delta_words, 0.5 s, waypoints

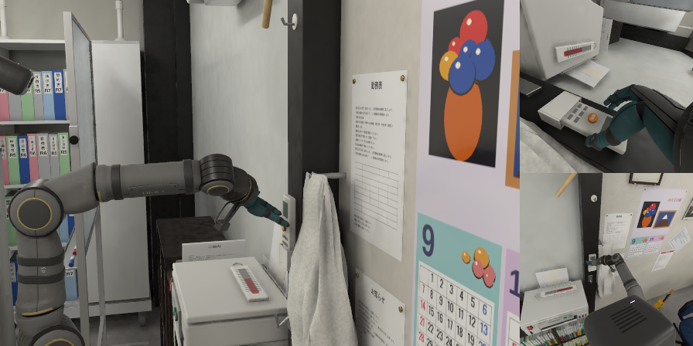R 38 261 1123, 80 56 19, -23 0 97, 61, tips 13 3 105, 18 77 106, 4 77 105. Camera 662, 0 14 99, 100 1 0

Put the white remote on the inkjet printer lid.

R right 15 down 11 away 3 cw 1 open 1t500500500i500500500m500499500
